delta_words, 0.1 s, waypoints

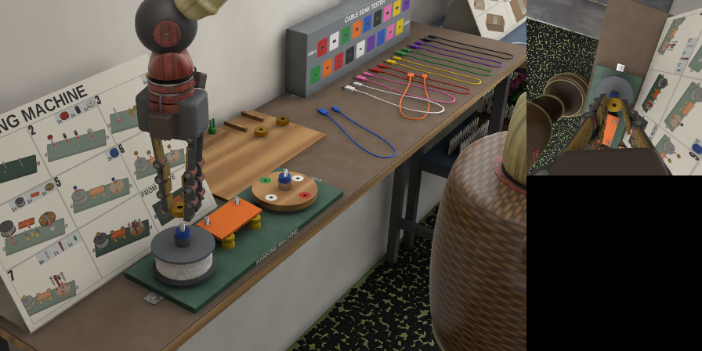R -127 618 982, 1 100 1, -95 0 32, 27. Base. Camera 761, 0 51 86, 100 0 0

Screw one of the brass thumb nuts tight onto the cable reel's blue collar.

R right 2 down 27 away 3 tipaway 0 close 26 B500500500
